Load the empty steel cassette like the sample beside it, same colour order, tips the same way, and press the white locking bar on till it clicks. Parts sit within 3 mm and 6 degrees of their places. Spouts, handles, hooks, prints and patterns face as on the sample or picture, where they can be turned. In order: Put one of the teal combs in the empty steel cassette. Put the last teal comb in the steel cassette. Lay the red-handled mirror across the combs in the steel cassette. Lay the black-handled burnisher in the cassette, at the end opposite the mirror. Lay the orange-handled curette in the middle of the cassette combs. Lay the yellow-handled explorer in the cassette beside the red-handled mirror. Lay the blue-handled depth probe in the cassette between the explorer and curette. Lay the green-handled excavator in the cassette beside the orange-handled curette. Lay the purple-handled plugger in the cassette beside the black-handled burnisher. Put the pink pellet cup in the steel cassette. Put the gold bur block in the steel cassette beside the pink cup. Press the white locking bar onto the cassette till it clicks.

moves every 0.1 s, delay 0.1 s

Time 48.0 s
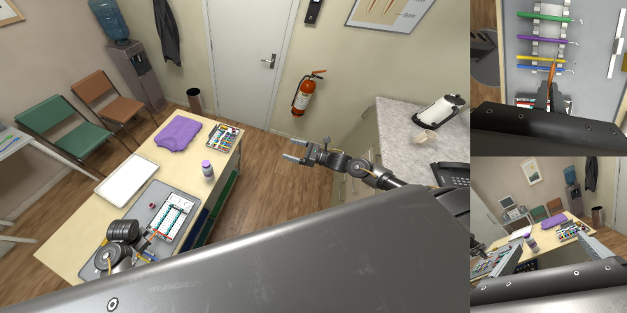C555 R563646363413516547550515586110e641603275 L402703269489598486422500562007e436643207

L513501528500537500500
L513502527501537499500
L513502527501537499500
L514503527500537499500
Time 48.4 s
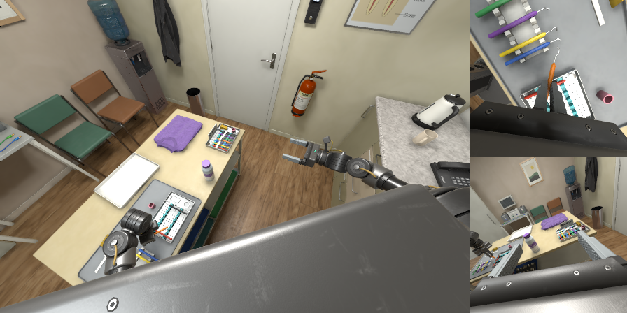C555 R563646363413516547550515586110e641603274 L407703280484598494464500593007e429643211

L513503528500538500500
L513505528500537500500
L513511528500536499500
L512516525500533499500
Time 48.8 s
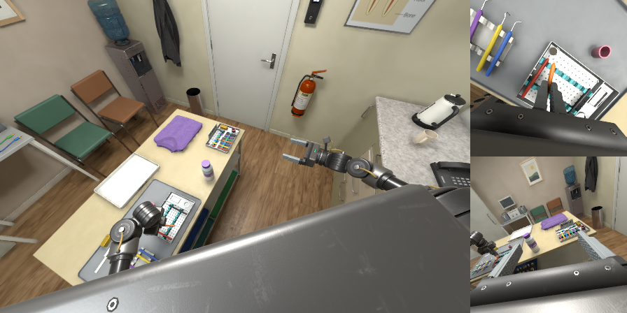C555 R563646363413516547550515586110e640603274 L413706291482598502515500599007e419642218

L508517517500524499500
L504513510501514499500
L503508505501507499500
hold
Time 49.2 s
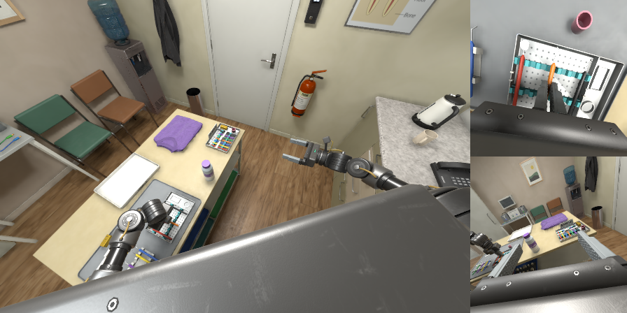C555 R563646363413516547550515586110e641603274 L415711297484598507540500592007e409639224

L501501500500501500500
hold
hold
L499500500
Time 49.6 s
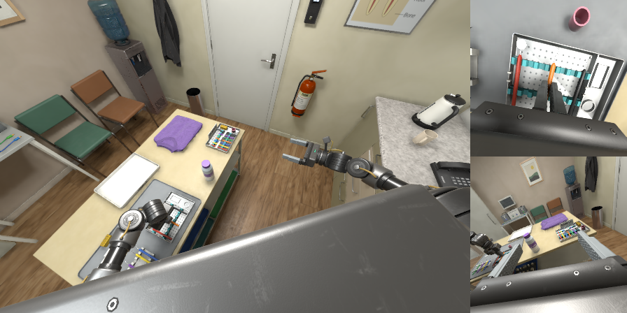C555 R563646363413516547550515586110e640603274 L415712297484598507541500591007e408639224

hold
hold
L500501500
L499503501500499500500
L499505501
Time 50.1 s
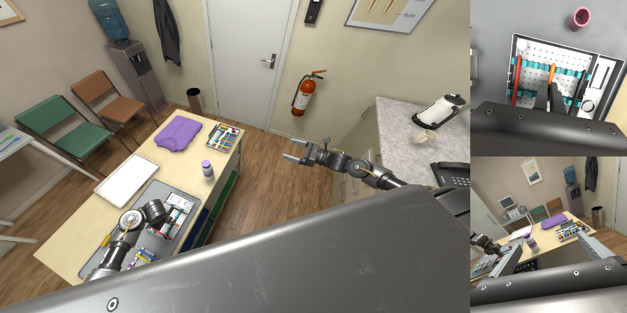C555 R563646363413516547550515586110e640603275 L415712297484598507540500592007e408639224

L500506501
L500506500
L500505500
L500503500
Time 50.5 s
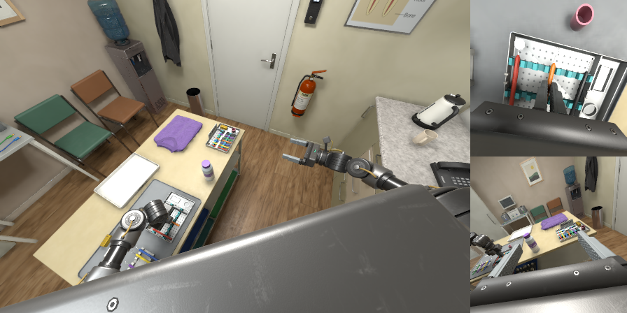C555 R563646363413516547550515586110e641603274 L415715297484599507540500592007e406638225

L500502500500500500510
L500501500500500500505
hold
hold
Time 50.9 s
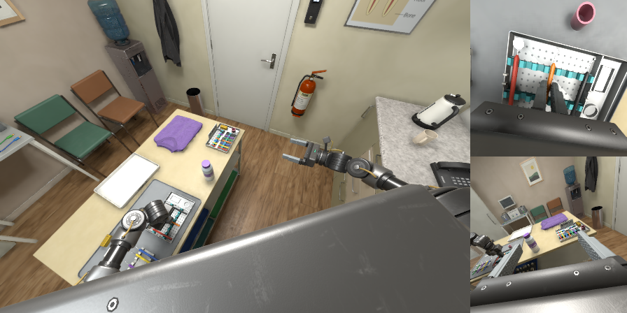C555 R563646363413516547550515586110e641603274 L415715297484598507540500592017e406638226

hold
hold
hold
hold
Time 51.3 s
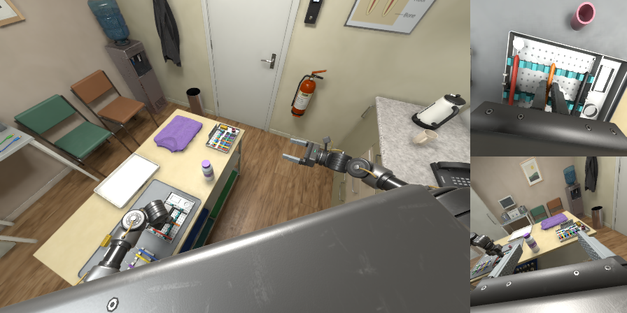C555 R563646363413516547550515586110e641603274 L415715297484598507540500592012e406638226

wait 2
L500493500
L499486497500500501500
L494481486501500504500
L488480472503500508500
L482484460505500511500
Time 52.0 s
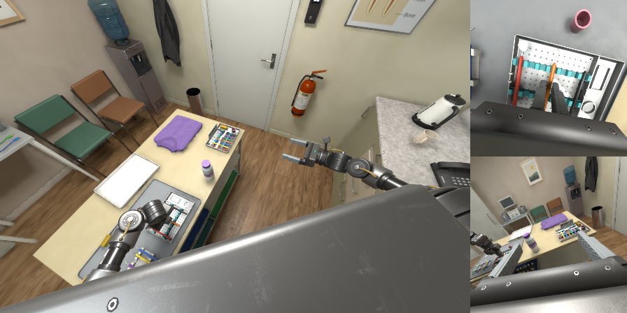C555 R563646363413516547550515586110e640603274 L414709293481598508540500592012e405638218

L479488454506500513500
L481495458505500511500
L485499466504500508500
L488502473503500507500
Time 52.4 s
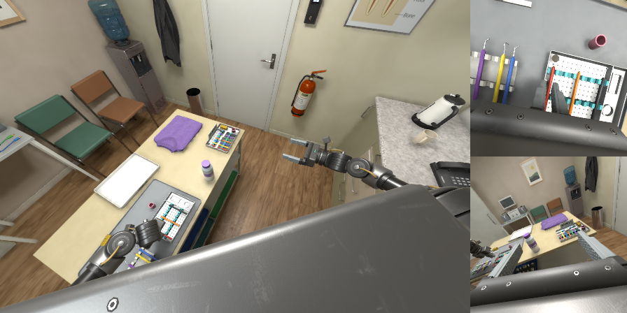C555 R563646363413516547550515586110e641603275 L407705277465593515540500592012e380623215

L490502474502500507500
L490503473502500507500
L490505472502500506500
L489507472502501506500
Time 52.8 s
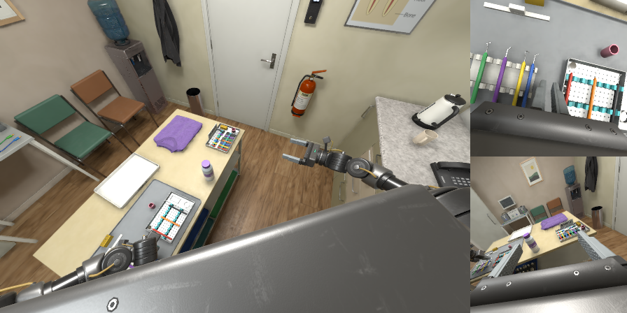C555 R563646363413516547550515586110e640603274 L402706267456588519539500592012e369613228

L490507472502501506500
L490507476502500506500
L492509480501500505500
L495509486500500504500
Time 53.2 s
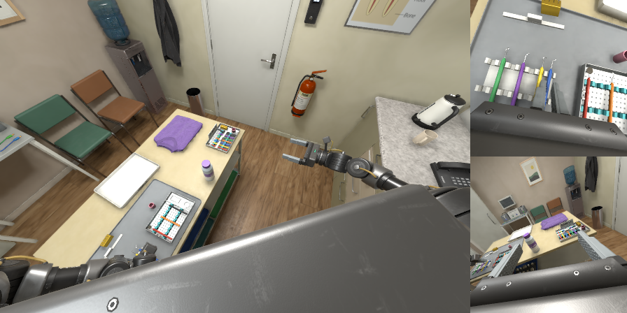C555 R563646363413516547550515586110e641603274 L398708258449583523539499592012e369610242

L498505492
L499502496
hold
hold
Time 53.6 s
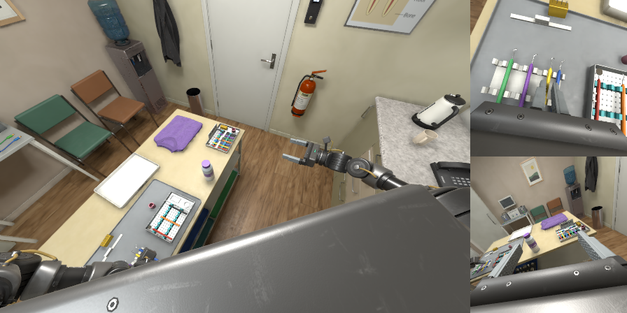C555 R563646363413516547550515586110e641603275 L397710255447582523539500592012e370611243

hold
L500504499500502500500
L500507499
L500510500501502500500
